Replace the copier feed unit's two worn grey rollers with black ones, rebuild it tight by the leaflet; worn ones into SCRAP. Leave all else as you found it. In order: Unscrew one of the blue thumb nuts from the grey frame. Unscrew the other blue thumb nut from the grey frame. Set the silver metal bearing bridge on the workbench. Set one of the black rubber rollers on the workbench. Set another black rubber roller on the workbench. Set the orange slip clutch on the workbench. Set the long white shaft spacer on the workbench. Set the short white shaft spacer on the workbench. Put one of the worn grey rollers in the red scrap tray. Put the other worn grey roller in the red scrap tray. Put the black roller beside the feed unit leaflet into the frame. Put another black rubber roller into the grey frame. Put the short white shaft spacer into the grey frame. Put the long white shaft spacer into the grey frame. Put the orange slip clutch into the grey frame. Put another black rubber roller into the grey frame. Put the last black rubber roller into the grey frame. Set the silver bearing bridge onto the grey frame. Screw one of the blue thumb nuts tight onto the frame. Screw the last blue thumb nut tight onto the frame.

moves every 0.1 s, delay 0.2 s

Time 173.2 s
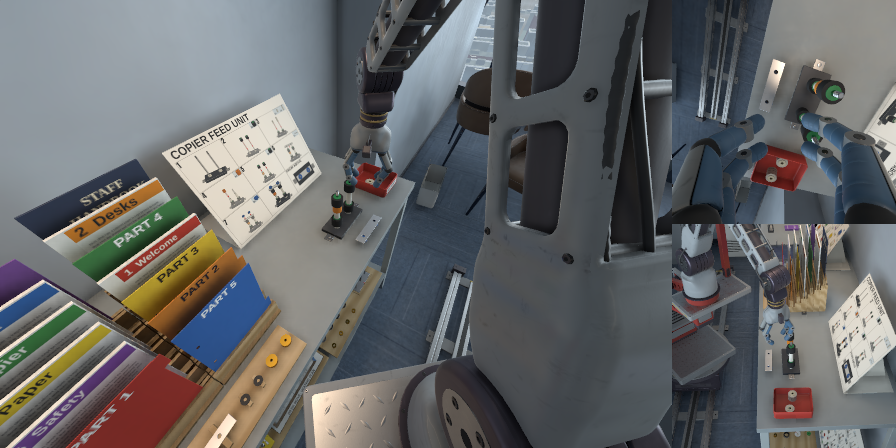C547 R523598382500600500403500526041t518472646i518528647m482528646r482472646e536477309 E491547

R503529487500518500500
R503535491500513500500
R503541494
R503540496
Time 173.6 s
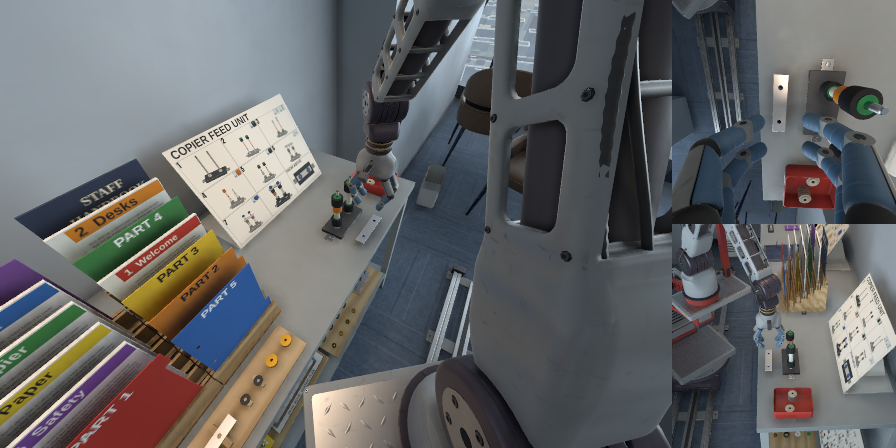C547 R526611376500600500414500550041t518472646i518528647m482529646r482471646e536479313 E491547

R501533498
R500520499
R500508500
hold
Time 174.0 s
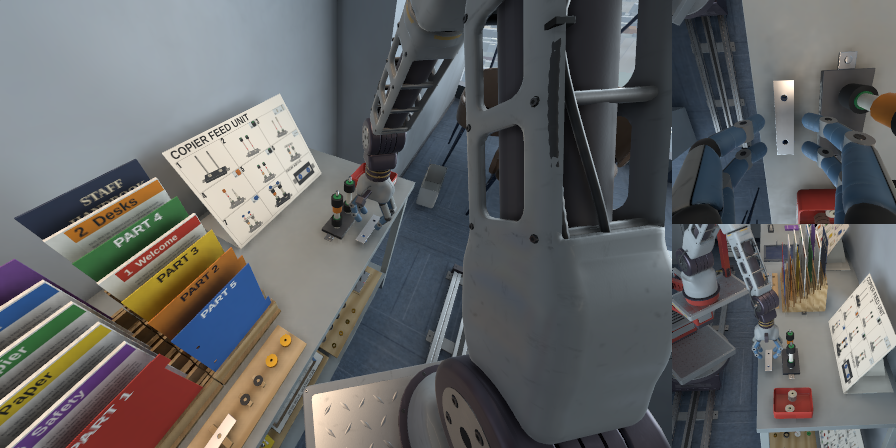C547 R527626374500600500415500552041t518472646i518528647m482529646r482471646e534485322 E491547

hold
R500509500
R500517500t500501500i500498500m500499500r500501500
R500517500t500505500i500495500m500495500r500505500
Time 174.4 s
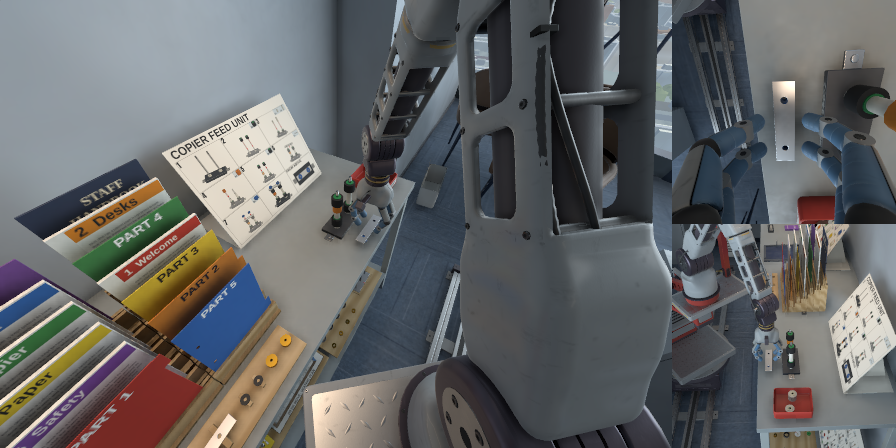C547 R527627374500600500415500552041t518472646i518528647m482529646r482471646e534486323 E491547

R500511500t500508500m500492500r500508500
R500506500t500504500i500495500m500496500r500504500
Rt500504500i500495500m500496500r500504500
Rt500504500i500495500m500496500r500504500
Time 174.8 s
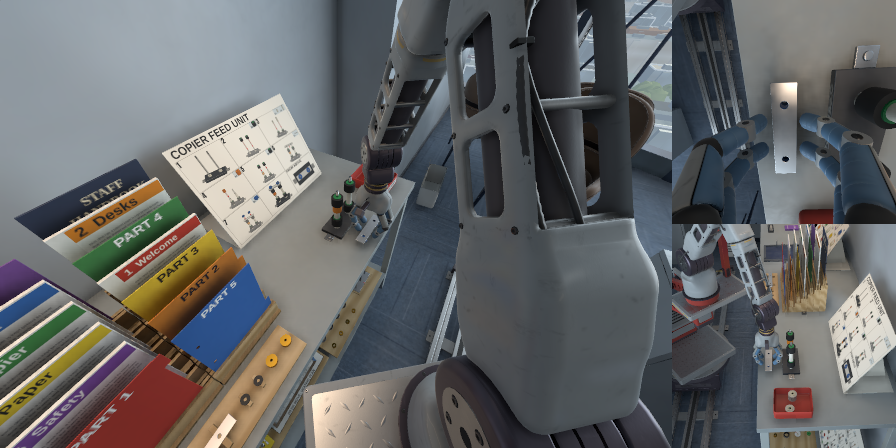C547 R527634374500600500415500552031t518477646i518524647m482524646r482476646e534489326 E491547

Rt500508497i500488496m500488496r500512496
Rt500519492i500472487m500472488r500528488
Rt500527486i500462478m500463479r500537479
Rt500524489i500466482m500466483r500534483
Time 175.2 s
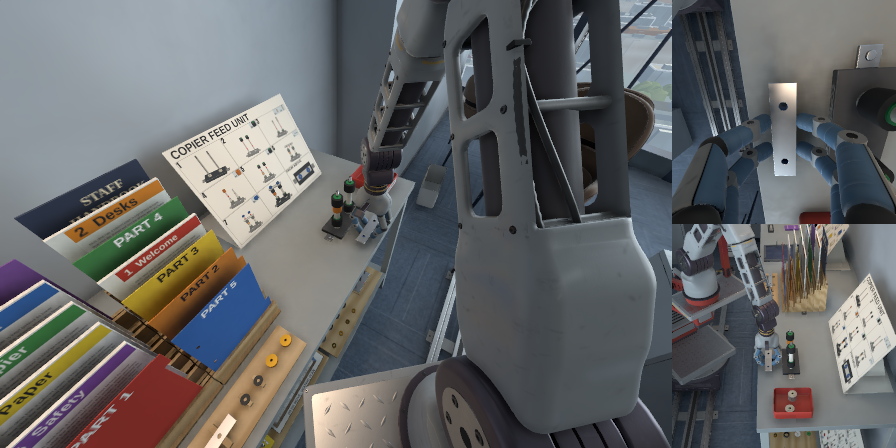C547 R527634374500600500415500552023t518481646i518520646m482520646r482481645e534489326 E491547

R500495500m500467483r500533483
R499488500
R498473501
R497458502i500467483
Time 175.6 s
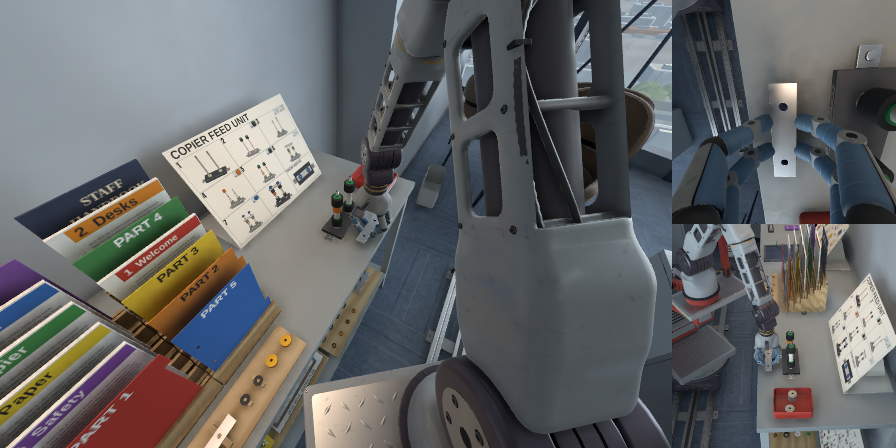C547 R526632374500600500415500552022t519481645i518519645m482519645r482481645e534488325 E491547

R494448504
R489447506500499500500
R482449510
R476453514
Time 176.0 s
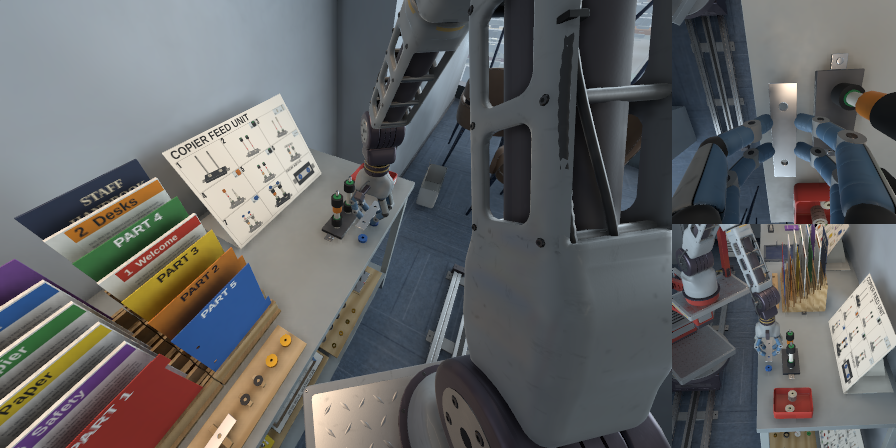C547 R524614376500600501415500552022t519481645i518519645m482519645r482481645e535479312 E491547

R469463518
R467475520499499501500
R473496517
R484511510
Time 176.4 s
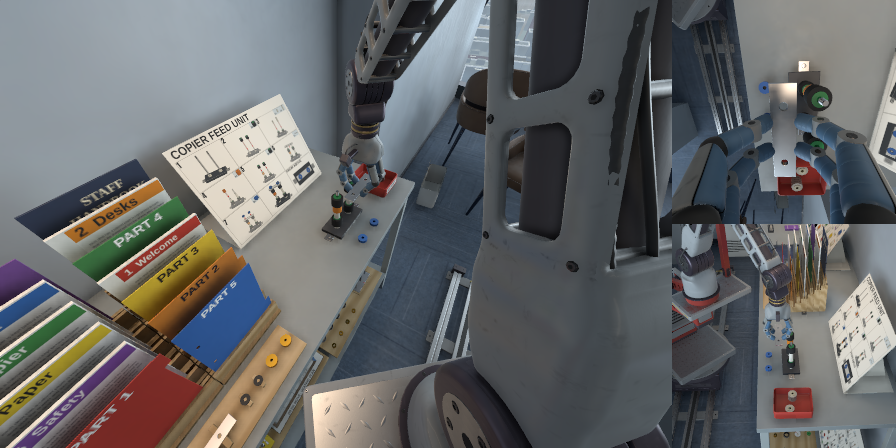C547 R513596382501600501414500551022t519481645i518519645m482519645r482481645e531477309 E491547

R493512504
hold
R499500501
hold
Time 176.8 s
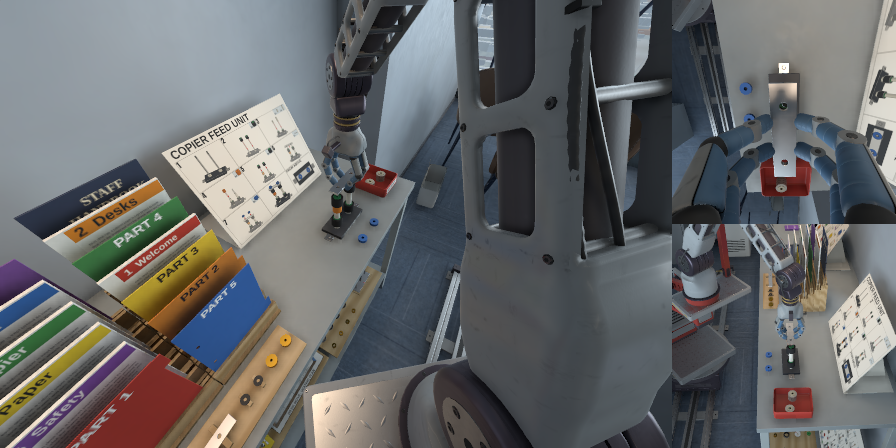C547 R507599386500600500414500551022t519481645i518519645m482519645r482481645e529480312 E491547

R500501500
R500502500
R500503500
R500505500
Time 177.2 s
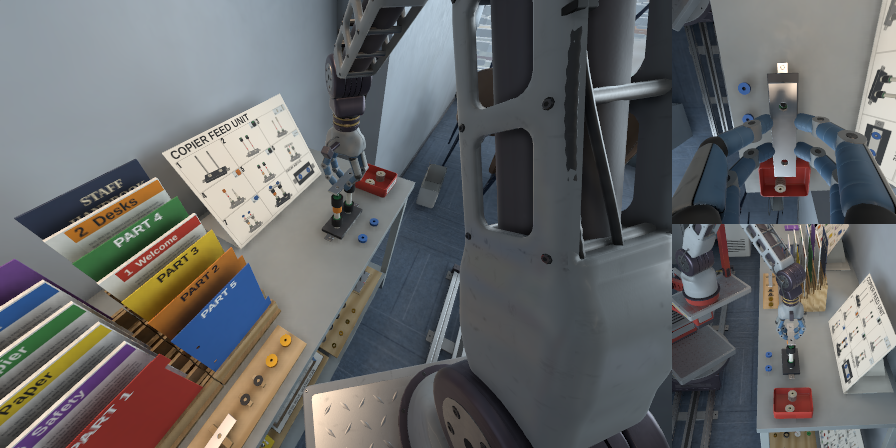C547 R507599386500600500414500551022t519481645i518519645m482519645r482481645e528480313 E491547

R500508500
R500509500
R500508500
R499506500
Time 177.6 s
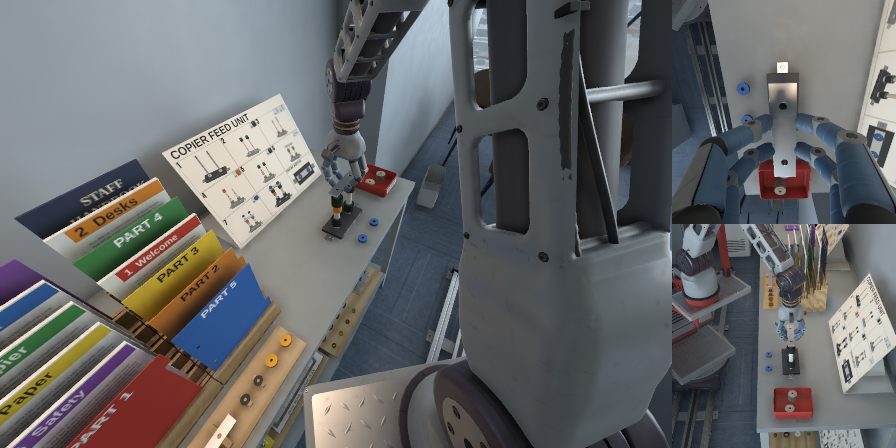C547 R507602386500600500414500551022t519481645i518519645m482519645r482481645e528481314 E491547

R499504500
hold
R500501499
hold
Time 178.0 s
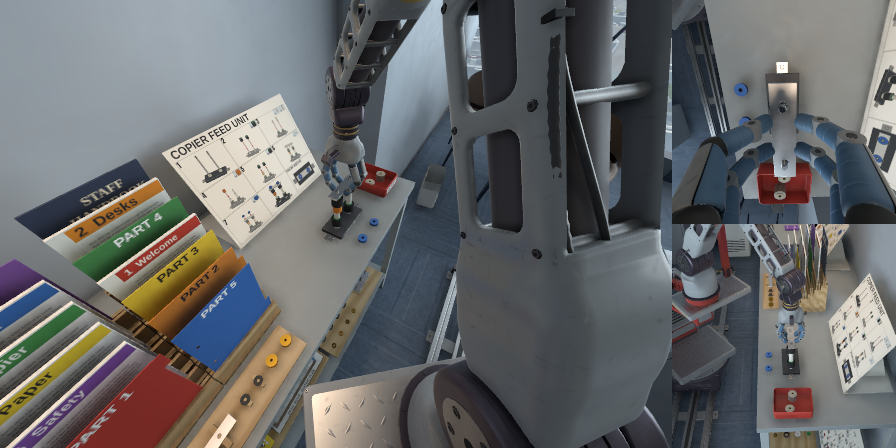C547 R507604386500600500414500551022t519481645i518519645m482519645r482481645e528482315 E491547

hold
R501501499
R501501500
R501502500
R500502501
Ri500468484m500468484r500532484
hold
R499500500
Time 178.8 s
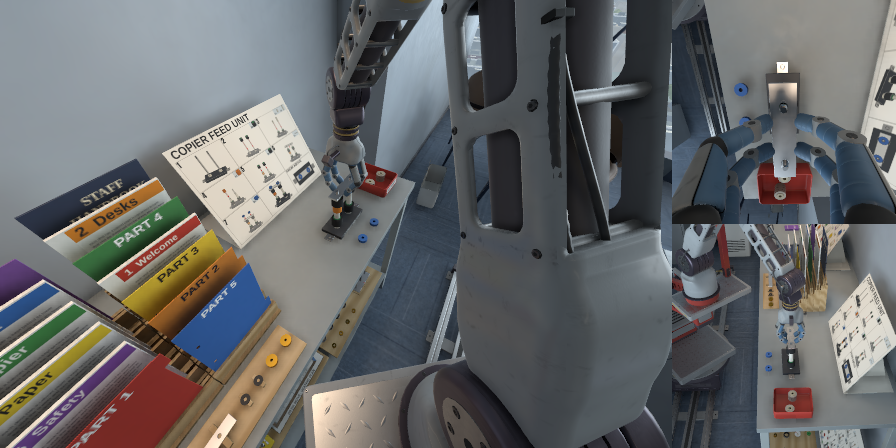C547 R507604386500600500414500551022t519482645i518519645m482519645r482481645e528482315 E491547

R499500500
R500501500
Rt500517492i500475489m500475489r500525489
R500502500t500506498i500491497m500491497r500509497
Rt500499500i500500501m500500501r500500501
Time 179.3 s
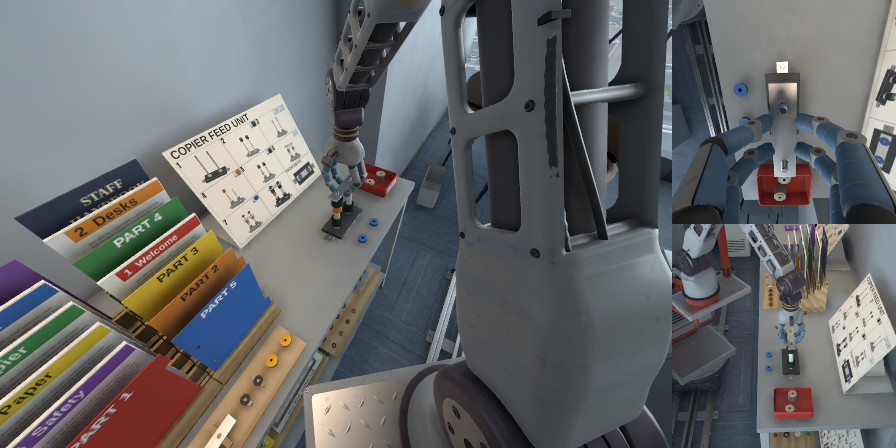C547 R507605386500600500414500551022t519481645i518519645m482519645r482481645e528482315 E491547

R500501500i500501500m500501500r500499500
R500501500t500499500
Ri500500499m500500499r500500499
Rt500498500i500502500m500502500r500498500
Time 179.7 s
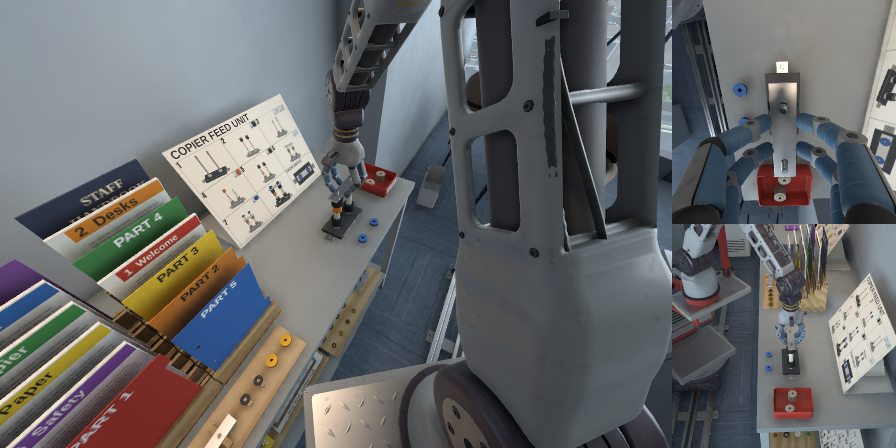C547 R507605386500600500414500551026t519479646i518521646m482521646r482479646e528482316 E491547

Rt500494500i500507500m500506500r500493500
Rt500492501i500508501m500508501r500492501
Rt500495501i500505501m500505501r500494501
hold
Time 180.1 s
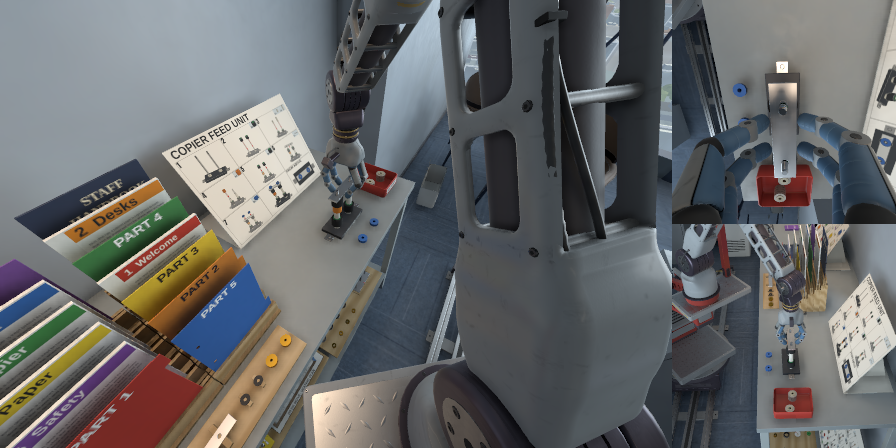C547 R507605386500600500414500551036t519474646i518526646m482526646r482474646e528482316 E491547

hold
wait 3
R500493500
R501484499
R506475494500499500500
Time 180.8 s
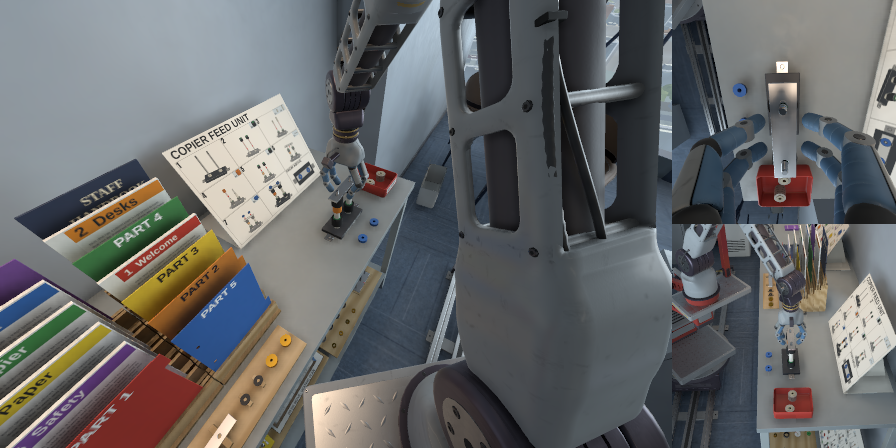C547 R507604386500600500414500551040t519472647i518528647m482528647r482472647e528482315 E491547

R512473488
R519482478
R525498472500499500500
R525517473
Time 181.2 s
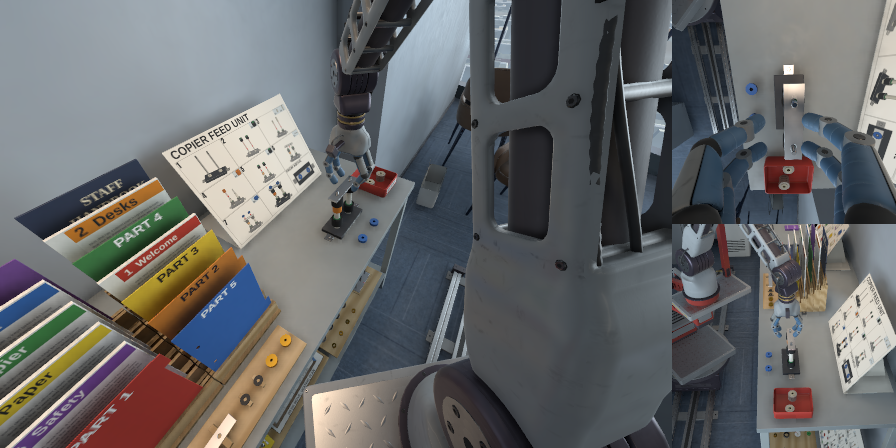C547 R512595381500600500413500550040t519472647i518528647m482528647r482472647e532476307 E491547

R521531478
R516542485
R511545490500499499500
R507547495
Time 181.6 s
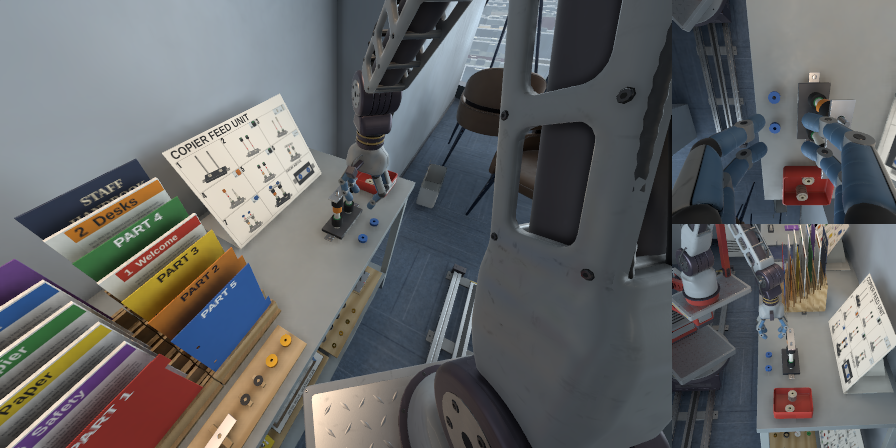C547 R521609371500600500413500549040t519472647i518528647m482528647r482472647e535475306 E491547

R506545498
R504538501
R502527501500499500500
R500514500
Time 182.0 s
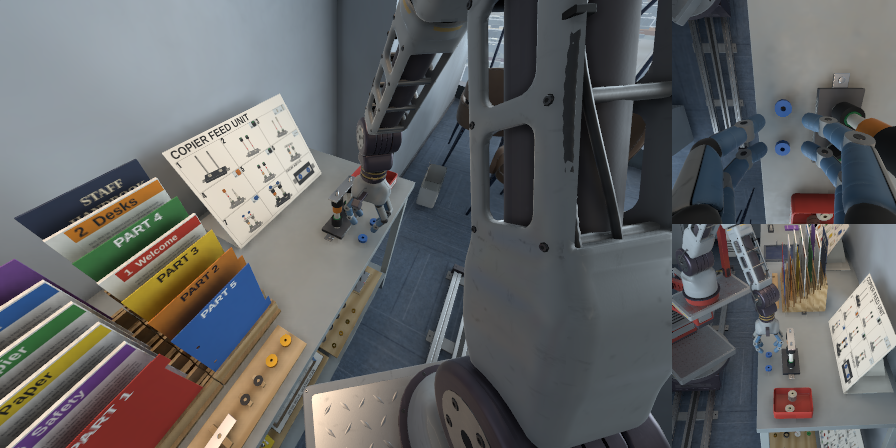C547 R523625370500600500413500548040t519472647i518528647m482528647r482472647e533483318 E491547

R500504500
hold
hold
R500509500
R500518500500501500500t500502500i500498500m500498500r500502500
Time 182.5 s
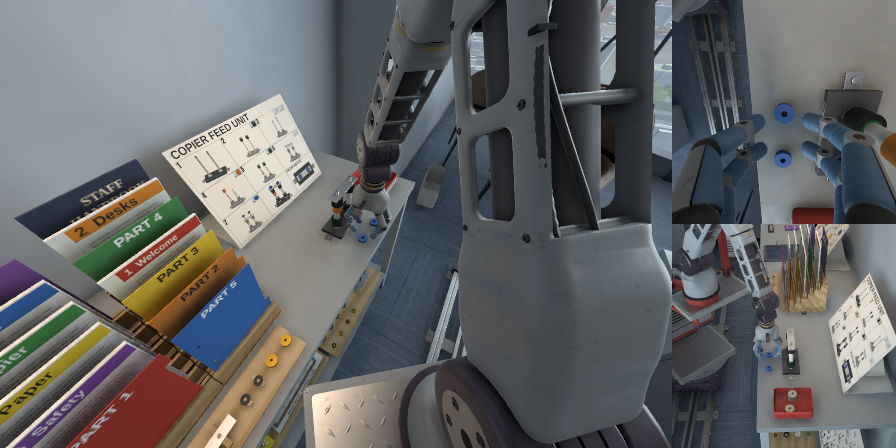C547 R524629370500600500412500548040t519472647i518528647m482528647r482472647e533485321 E491547

R500519500t500505500i500494500m500495500r500505500
R500512500t500509500m500492500r500509500
R500506500t500505500i500494500m500495500r500505500
R500502500t500505500i500494500m500495500r500505500
